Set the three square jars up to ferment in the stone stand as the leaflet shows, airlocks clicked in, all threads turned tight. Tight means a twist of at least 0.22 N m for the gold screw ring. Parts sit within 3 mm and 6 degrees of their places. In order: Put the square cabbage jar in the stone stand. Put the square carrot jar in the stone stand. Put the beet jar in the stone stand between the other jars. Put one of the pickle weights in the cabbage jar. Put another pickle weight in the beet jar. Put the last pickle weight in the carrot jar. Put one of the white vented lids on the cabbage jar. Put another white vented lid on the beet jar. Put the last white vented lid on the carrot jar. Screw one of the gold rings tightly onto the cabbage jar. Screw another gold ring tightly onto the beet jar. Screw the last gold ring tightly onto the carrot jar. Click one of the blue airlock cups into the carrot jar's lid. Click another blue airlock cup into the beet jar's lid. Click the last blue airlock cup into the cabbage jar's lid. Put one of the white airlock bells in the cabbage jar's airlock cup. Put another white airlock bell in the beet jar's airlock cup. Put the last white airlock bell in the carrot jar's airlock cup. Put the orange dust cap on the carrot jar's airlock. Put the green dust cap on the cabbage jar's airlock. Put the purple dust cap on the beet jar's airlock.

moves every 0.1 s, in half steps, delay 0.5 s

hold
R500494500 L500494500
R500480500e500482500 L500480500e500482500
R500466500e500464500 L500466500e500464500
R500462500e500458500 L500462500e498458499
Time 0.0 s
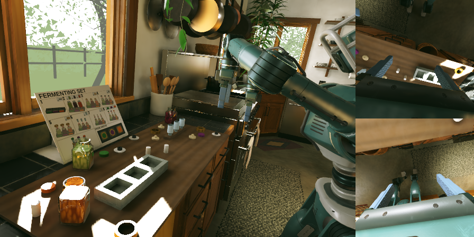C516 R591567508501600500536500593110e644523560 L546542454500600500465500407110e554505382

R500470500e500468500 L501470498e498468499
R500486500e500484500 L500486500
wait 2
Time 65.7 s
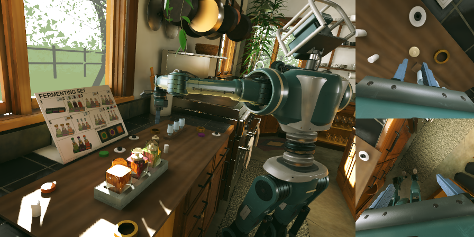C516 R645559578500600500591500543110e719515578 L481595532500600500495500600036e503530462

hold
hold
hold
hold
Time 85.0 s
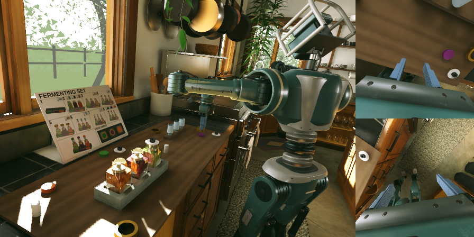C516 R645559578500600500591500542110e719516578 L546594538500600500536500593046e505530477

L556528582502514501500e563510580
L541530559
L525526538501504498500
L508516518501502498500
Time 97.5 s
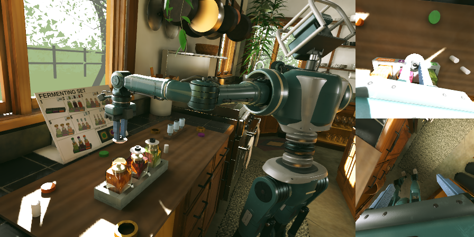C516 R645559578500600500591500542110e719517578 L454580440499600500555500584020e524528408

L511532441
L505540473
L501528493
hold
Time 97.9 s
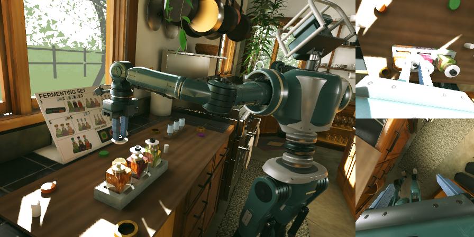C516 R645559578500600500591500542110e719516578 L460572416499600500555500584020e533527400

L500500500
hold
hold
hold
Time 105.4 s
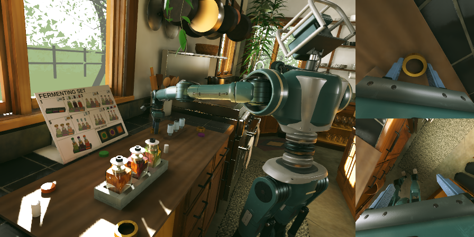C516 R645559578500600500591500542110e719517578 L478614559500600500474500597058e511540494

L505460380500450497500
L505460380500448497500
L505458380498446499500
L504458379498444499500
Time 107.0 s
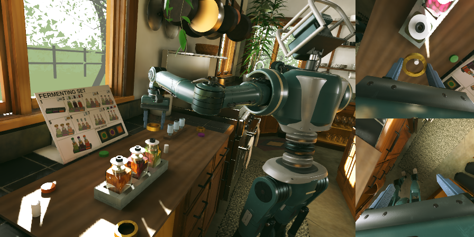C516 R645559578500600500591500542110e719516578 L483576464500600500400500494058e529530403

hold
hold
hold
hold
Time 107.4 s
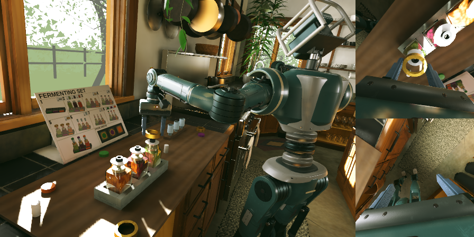C516 R645559578500600500591500542110e719516578 L483580450500600500402500479058e536531398

hold
L501502496513498503500
L504502490524498505500
L505506488532500506500
L501508493530500508500
L498510499517500504500
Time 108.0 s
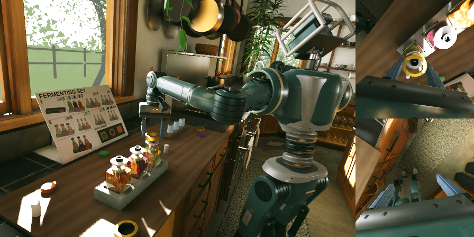C516 R645559578500600500591500542110e719516578 L483580449500600500402500479058e536531398

L500508503
L499506504
L499504507e496506502
L499502507497500500500e490504505
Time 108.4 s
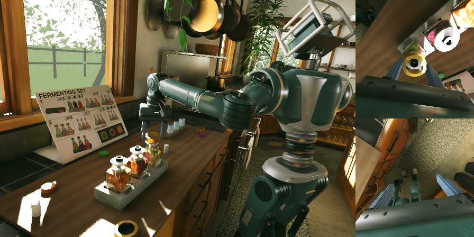C516 R645559577500600500591500542110e719516578 L484581448496598518402500479058e546536392

L499500504493500499500
L499502504484500497500
L499504504477500493500
L500504503476500495500
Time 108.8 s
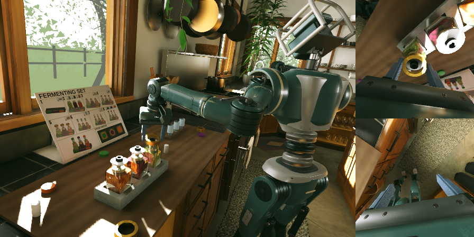C516 R645559578500600500591500542110e719516578 L484583448495597523402500479058e546537392

L500506503480500496500
L500504500486500498500
L500504497491500498500
hold
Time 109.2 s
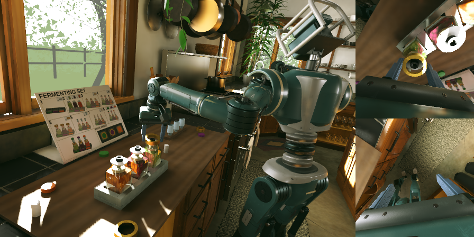C516 R645559577500600500591500542110e719516578 L484583449497599514402500479058e541534395

hold
hold
hold
hold
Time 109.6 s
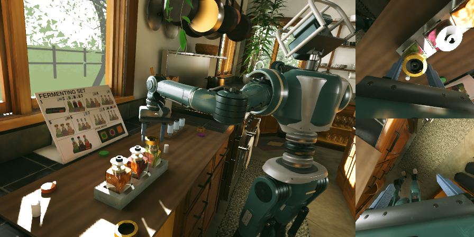C516 R645559578500600500591500542110e719516578 L484584449500600501402500479058e537531397

hold
hold
L500504500
L500506500500508500500
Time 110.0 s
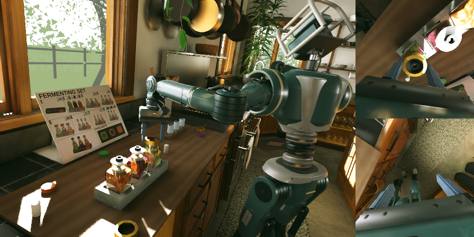C516 R645559578500600500591500542110e719516578 L484584449500600500402500479058e537531397

L500504500500546500500e499504502
L500502500500588500500
L498502499500606500500e500500500
L498502499500612500500
L498500499500612500500e499502502
L500500500500612500500
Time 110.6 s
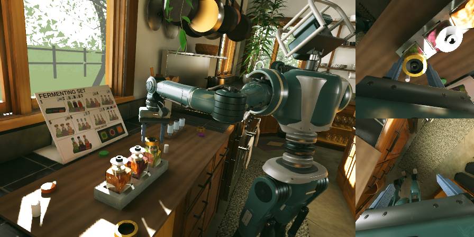C516 R645559578500600500591500542110e719516578 L484585449500600500401500486058e537531397

L500500500500612500500e500498500
L500500500500612500500
L500500500498612499500e500502500
L500500500498612499500
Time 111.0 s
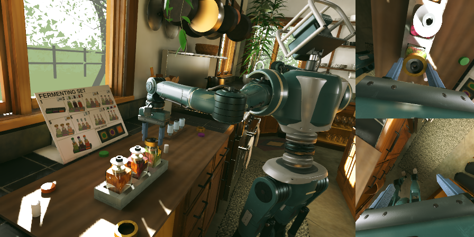C516 R645559578500600500591500542110e719517578 L483585449500600500420500560058e537531397

L501500498498612499500e500498500
L501500498498612499500
L500500497497612500500e501500498
L500500497497612500500
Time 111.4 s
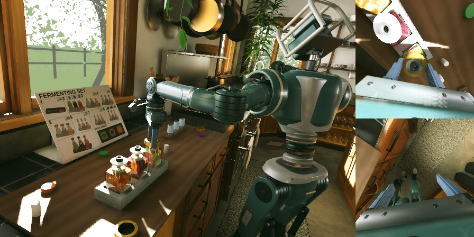C516 R645559578500600500591500542110e719516578 L483586449500600500491500600058e537531397

L500500497498612499500e501500498
L500500497498612499500
L500500497499612502500e500498500
L500500497499612502500
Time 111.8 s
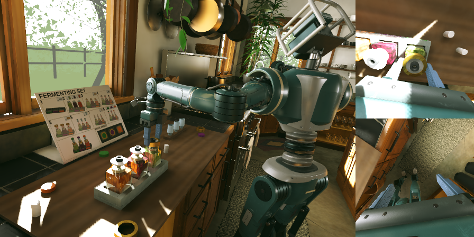C516 R645559578500600500591500542110e719516578 L484586450500600500568500574058e537530397

L498500496497610500500e501498498
L498500496497612500500
L500500497500612500500e499496502
L500500497500612500500e499500502
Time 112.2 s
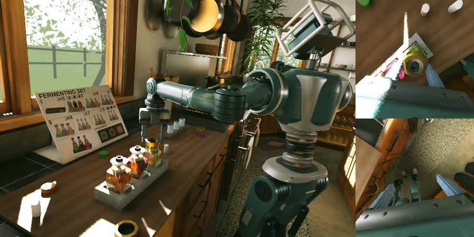C516 R645559578500600500591500542110e719516578 L484586450500600500600500498058e537530397

L500500497497612500500
L500500497497612500500e499498502
L500500497498612499500
L500500497498604499500e497500503
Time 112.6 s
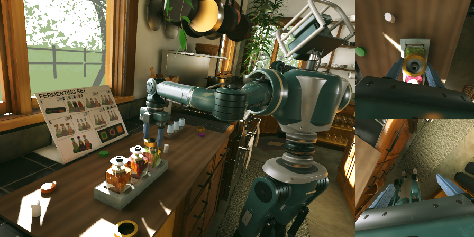C516 R645559578500600500591500542110e719516578 L484586449500600500566500425058e537529397

L500500497498566499500
hold
hold
L498500499497500500500
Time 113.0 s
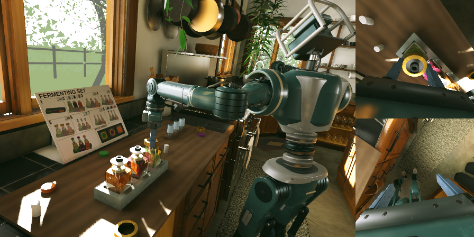C516 R645559578500600500591500542110e719517578 L484586449500600500488500401058e537529397

hold
L500500497500500500513
hold
hold
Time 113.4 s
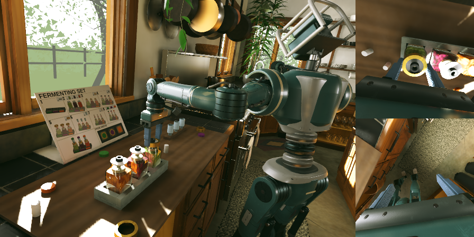C516 R645559578500600500591500542110e719516578 L484586449500600500451500413058e537529397

hold
L500500503497492500500
L500500503499454502500
L500500500500412500500e499502502
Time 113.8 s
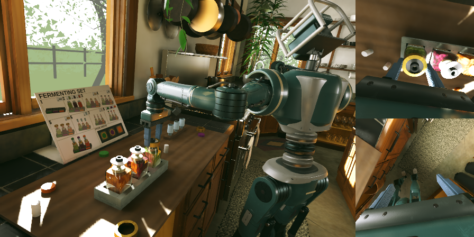C516 R645559578500600500591500543110e719516578 L484586449500600500450500413063e537529397

L500500500500392500500
L500500500500388500500e499504502
L502500501500388500500
L500500500502388501500e503504500
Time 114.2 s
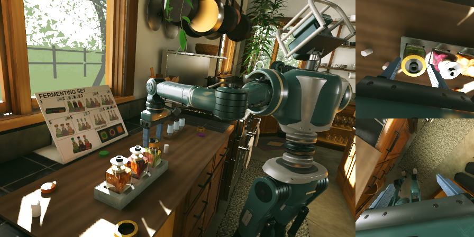C516 R645559578500600500591500542110e719516578 L484586449500600499456499410071e537528397

R500500500 L499500502502388501500
L499500502500390500500e501504498
L500500500500390500500
L500500500500388500500e499504502
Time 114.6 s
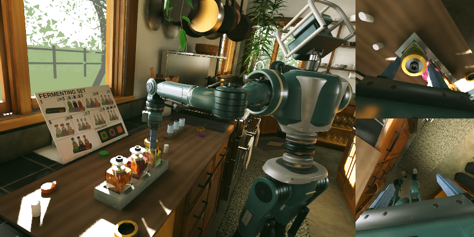C516 R645559578500600500591500542110e719517578 L484586449500600499534499406071e536529397

L500500500500388500500
L499500502499388502500e500506500
L500500500499388502500
L500500500502390501500e499502502
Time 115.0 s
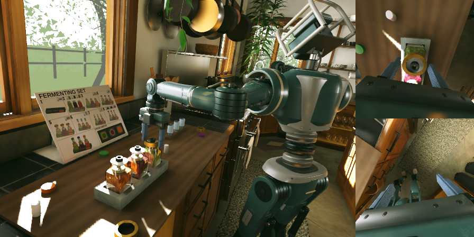C516 R645559578500600500591500542110e719517578 L484586449500600500592500461071e537529397

L498500499502388501500e500502500
L498500499500388500500e499504502
L500500500500388500500
L500500500500388500500e499502502
